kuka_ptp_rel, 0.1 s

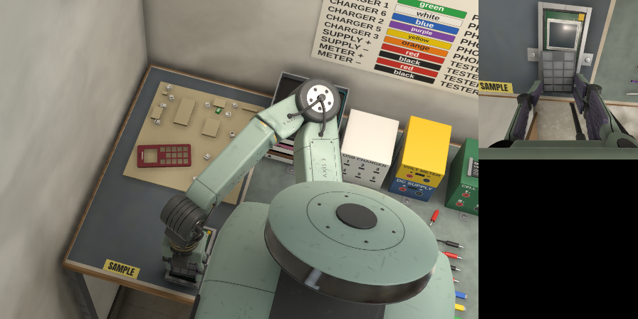R joints -12 108 -76 142 -68 84 151, 239 285 45, 0 0 -100, 7 -100 0, 55. Torso joints 576. Base. Camera -330 93 1525, 50 9 -86, 26 -97 5

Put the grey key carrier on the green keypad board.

PTP_REL {A1 0.07, A2 0.14, A3 -0.29, A4 0.01, A5 -0.12, A6 -0.28, A7 0.89}
GRIP(50.7)
